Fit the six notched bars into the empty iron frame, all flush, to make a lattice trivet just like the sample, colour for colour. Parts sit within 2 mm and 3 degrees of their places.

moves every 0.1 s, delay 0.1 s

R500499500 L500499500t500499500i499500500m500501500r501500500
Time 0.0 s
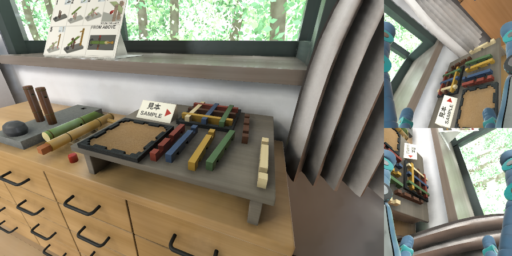C526 R565495293439507579574471560126t500427623i572500623m500572623r428500623e581550214 L422490318599507510510503401126t500573623i573500623m500427623r427500623e378532258

R501501500498501500500 L505500501500499501500t500491500i491500500m500509500r509500500
R503505500496503500500 L512502502500498502500t500488500i488500500m500512500r512500500
R507513502492508501500 L524505504500497504500t500489500i489500500m500511500r511500500
R511522504487512502500 L537509508500495507500t500492500i489500500m500511500r511500500
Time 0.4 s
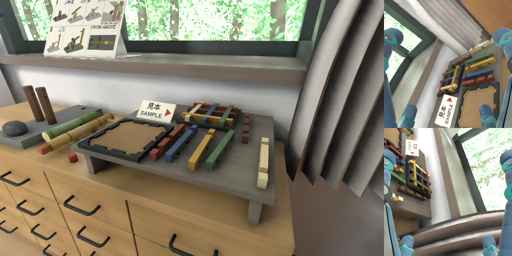C526 R566499294444512582578475558126t500427623i572500623m500572623r428500623e581550212 L427492319599511513513503401110t500562623i562500623m500438623r438500623e379533258

R514527504483515502500 L547511510500493509500t500494500i489500500m500511500r511500500
R516530505482518502500 L551512511499492509500t500495500i489500500m500511500r511500500
R516531505483520503500 L551513511499492509500t500495500i489500500m500511500r511500500
R516531506483520503500e482503497 L551513511500492509500t500494500i489500500m500511500r511500500
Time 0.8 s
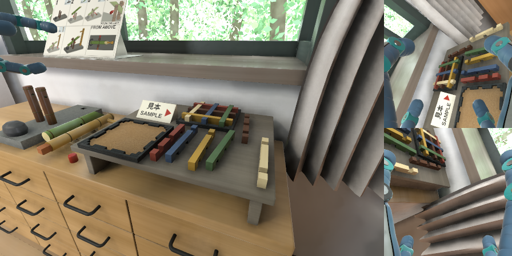C526 R574513296465533588591492540126t500427623i572500623m500572623r428500623e577552208 L449498324594524523523505403091t500555624i549500623m500451623r451500623e382534262

R516530506484520503500e481503501 L552512511500492509500t500492500i489500500m500511500r511500500
R516531506485521503500 L552513511499492509500t500491500i488500500m500512500r512500500
R515531506487522503500 L552513511499492509500t500491500i488500500m500512500r512500500e523501532
R514528506489521502500 L551512511500492510500t500492500i488500500m500512500r512500500e531501534
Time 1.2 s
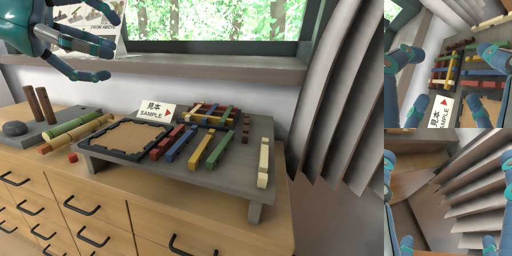C526 R581527299490552585599502510126t500427623i572500623m500572623r428500623e569553209 L472505330587537534533508406068t500545624i537500624m500463624r463500624e389534274

R512522504491517501500 L552512511500492510500t500489500i488500500m500512500r512500500e537501534
R508514502494512501500 L552513512499492509500t500488500i494500500m500506500r506500500e542500532
R504507501497506500500 L552513512499492509500t500487500i495500500m500505500r505500500e546499530
R501501500499502500500 L552513511500492510500t500498499i496500499m500504499r504500499e549497527
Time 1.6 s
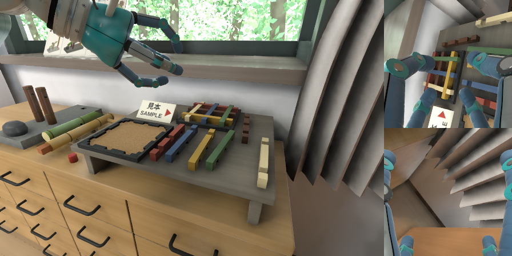C526 R585535300505560580600504491126t500427623i572500623m500572623r428500623e563553210 L495511335576549543542513410045t500531624i527500624m500473624r473500624e407534288

L552513511500492510500t500492497i485500495m500515495r515500495e551495523
L551512511499492509500t500495500i499500500m500501500r501500500e551492519
L551512511499492509500t500492498i492500497m500508497r508500497e551490515
R500499500 L549512510500493509500t500488496i488500494m500512494r512500494e543482518
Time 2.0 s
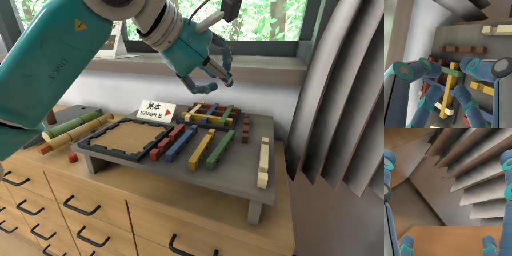C526 R585535300505560580599504490126t500427623i572500623m500572623r428500623e563553210 L517518341562560551551519416031t500524622i520500622m500480622r480500622e430530297

L540509507500495507500t500500501i505500501m500495501r495500501e529477520
L526506506500496505500e516479517
L513503503e507487511
hold
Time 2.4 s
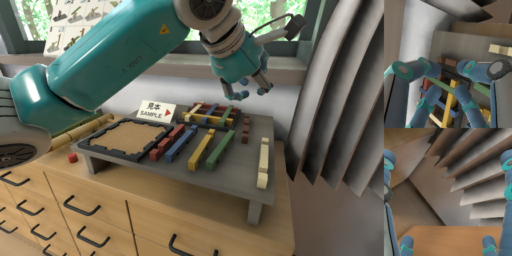C526 R585535300505560580599504490126t500427623i572500623m500572623r428500623e563553210 L530522343553565555554524419033t500524623i522500622m500478622r478500622e439522304

L500498500500500500500t500501500
hold
hold
hold
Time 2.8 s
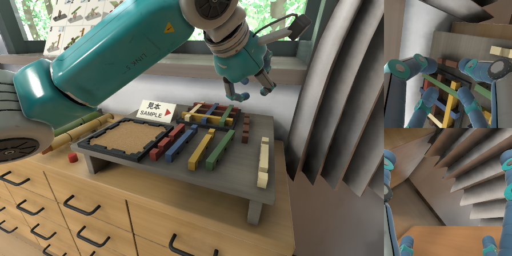C526 R585535300505560580599504490126t500427623i572500623m500572623r428500623e563553210 L530521343553565555554524419035t500524623i524500623m500476623r476500623e439522304

hold
R500498499 L499498499
hold
hold
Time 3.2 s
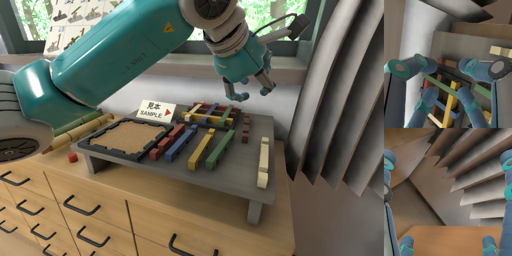C526 R585535300505560580599504490126t500427623i572500623m500572623r428500623e563553210 L530521343553565555554524419035t500525623i524500623m500476623r476500623e439522304

hold
B505500500
B519500500
B533500501
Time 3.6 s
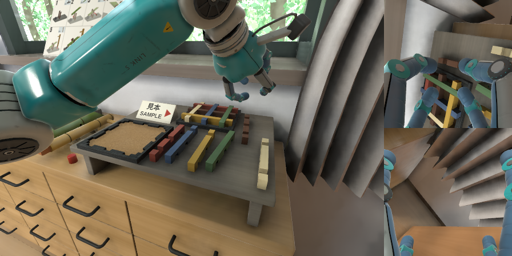C526 R586534303505560580599504490126t500427623i572500623m500572623r428500623e564553213 L531521346554564555554524419035t500525623i524500623m500476623r476500623e440522308

B540500501
B539500501
B530500502
B516500502
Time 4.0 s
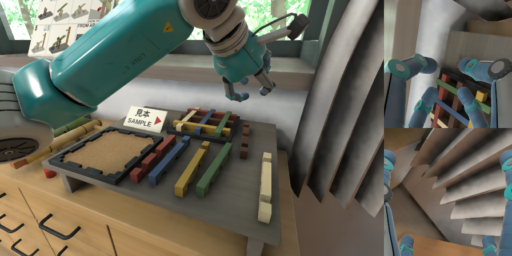C526 R587535302505560580600504491126t500427623i572500623m500572623r428500623e566552211 L532521345553565555554523419036t500525623i524500623m500476623r476500623e441521305

hold
hold
hold
hold
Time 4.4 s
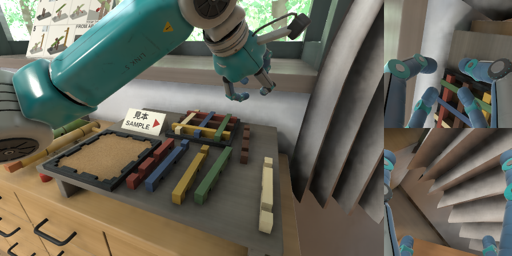C525 R590537298504560580600504492126t500427623i572500623m500572623r428500623e569555207 L534524340553565555555524420036t500525623i524500623m500476623r476500623e444524300

hold
hold
hold
L500500500498500502500
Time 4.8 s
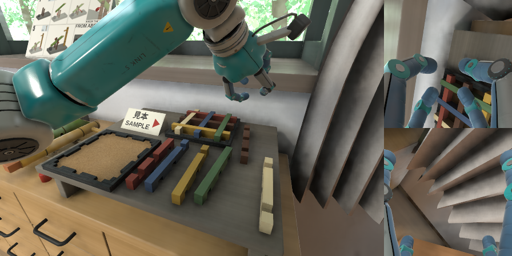C525 R589537297504560580600504492126t500427623i572500623m500572623r428500623e569555207 L534524340553565555555524420036t500525623i524500623m500476623r476500623e444524299

L500502499496500504500e501489508
L501506500492500508500e504481513
L501510501488500512500
L501512501486500513500
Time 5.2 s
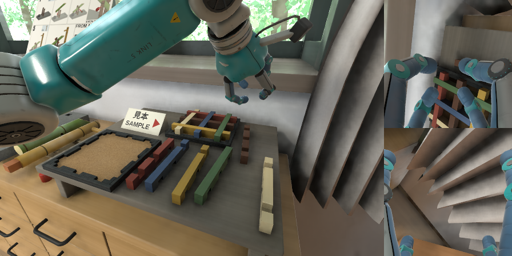C525 R589537297504560580600504492126t500427623i572500623m500572623r428500623e569555207 L534527340544577547553520417036t500525623i525500623m500475623r475500623e446517303

L502512500485500514500
L502512500485500515500e520476509
L502512501485500515500e520474509
L501513502485500515500
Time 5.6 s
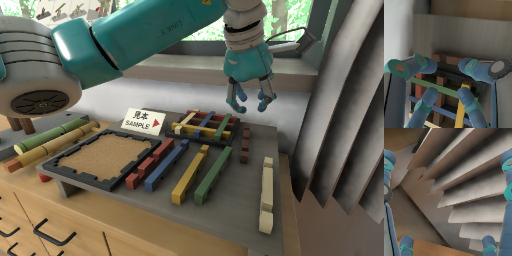C525 R589537297504560580600504492126t500427623i572500623m500572623r428500623e569555207 L534534340525593527549512414036t500525623i525500623m500475623r475500623e455508307

L501513501485500514500
L501512500486500513500
L501511501487500513500
L501508501491500510500
